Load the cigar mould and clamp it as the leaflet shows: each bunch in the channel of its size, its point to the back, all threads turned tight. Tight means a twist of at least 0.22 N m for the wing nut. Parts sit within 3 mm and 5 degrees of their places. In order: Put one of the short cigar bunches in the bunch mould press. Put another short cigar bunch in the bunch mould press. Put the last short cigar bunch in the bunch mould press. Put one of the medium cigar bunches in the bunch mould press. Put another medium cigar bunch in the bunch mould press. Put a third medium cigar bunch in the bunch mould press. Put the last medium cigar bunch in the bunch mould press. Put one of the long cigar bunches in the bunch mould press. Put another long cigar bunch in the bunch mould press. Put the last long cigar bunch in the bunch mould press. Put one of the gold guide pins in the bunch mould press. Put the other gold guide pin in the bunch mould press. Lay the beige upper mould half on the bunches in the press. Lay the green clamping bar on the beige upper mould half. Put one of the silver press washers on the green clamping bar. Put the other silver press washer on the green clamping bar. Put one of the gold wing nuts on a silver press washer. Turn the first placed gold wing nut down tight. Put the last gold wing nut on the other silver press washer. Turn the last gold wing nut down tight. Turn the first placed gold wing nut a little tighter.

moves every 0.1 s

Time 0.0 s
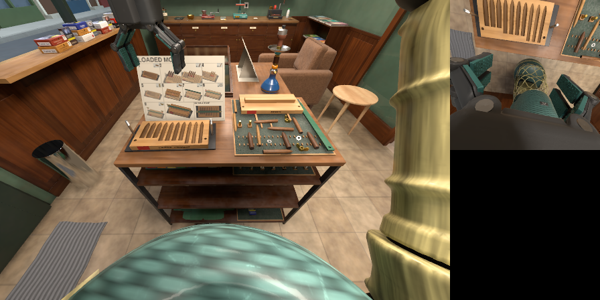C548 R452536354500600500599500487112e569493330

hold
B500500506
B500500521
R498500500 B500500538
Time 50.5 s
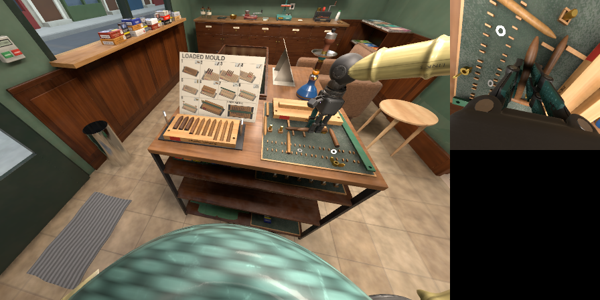C548 R588602378501600500496500600017e644500281

R455489513499453500500
R451497514500448500500
R450500514500447501500
R450500513500447501500
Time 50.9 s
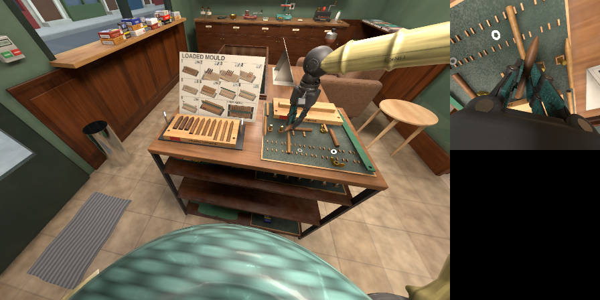C548 R567600384501600500426501568017e638502294

R450501513500447501500
R449501512500447501500
R449501512500447501500e482516534
R449500512500446501500e481517534
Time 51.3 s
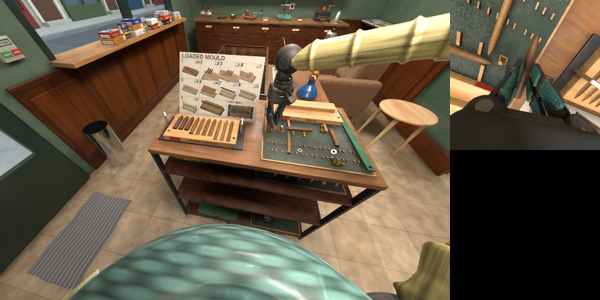C548 R545600389500600500400500492017e629507309

R449501511500447501500e478516533
R449500510500447501500
R449500509500446500500
R450500509501447500500
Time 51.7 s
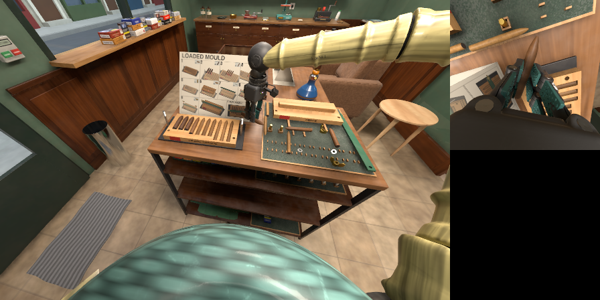C548 R522600394500600500438500422017e618513323

R449501508500447501500
R449500507500447501500
R449500506500447501500
R449501505500447500500
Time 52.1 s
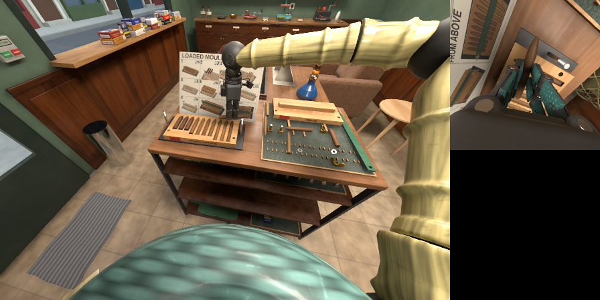C548 R503600397500600499504499400017e604520336

R448502503501447500500
R449503500501447500500
R450504497500447501500
R452505494500450501500
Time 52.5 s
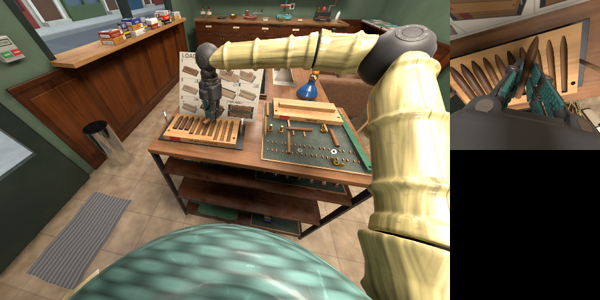C548 R478601397500600499581499442017e588528346

R460505491500457500500
R470504490501467500500
R482502492501480501500
R492502495500490501500
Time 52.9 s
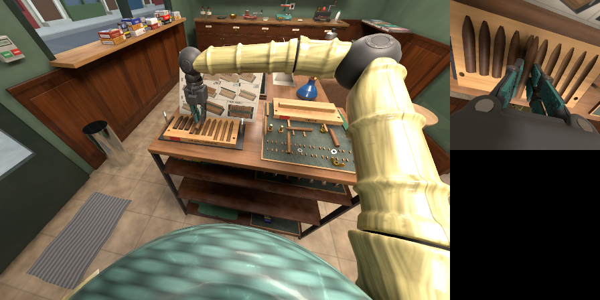C548 R466603393500600500598500481017e578532351

R497500498500496500500
hold
hold
hold
hold
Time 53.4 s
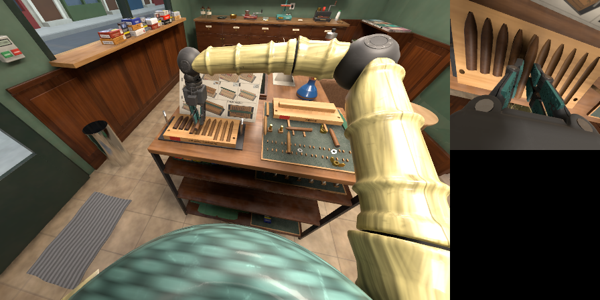C548 R466603393500600500598500483017e577533351

R500500500
hold
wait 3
R500504500
R501509500
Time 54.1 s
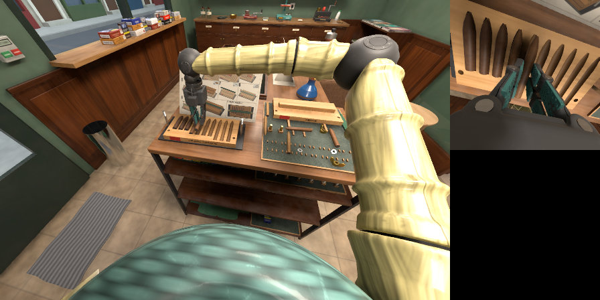C548 R466604393500600500598500483017e578533351

R501513500
R500515501499500500500
R499512500
R500507500500500500510
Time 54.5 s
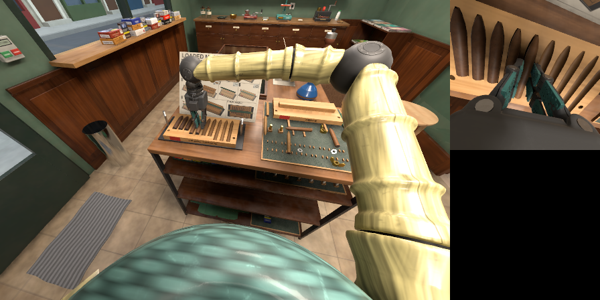C548 R466610393500600499598500483017e578536352

R501503500500500500503
hold
hold
hold
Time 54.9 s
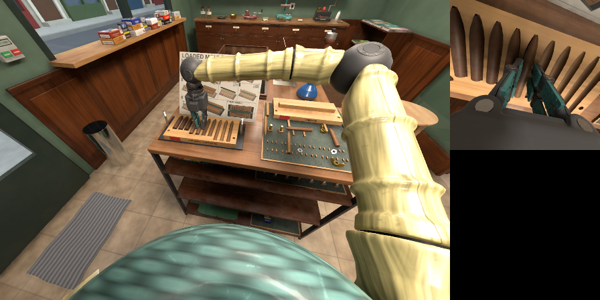C548 R466610393500600499598500483020e578536352

R500500499
hold
hold
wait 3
R500500499
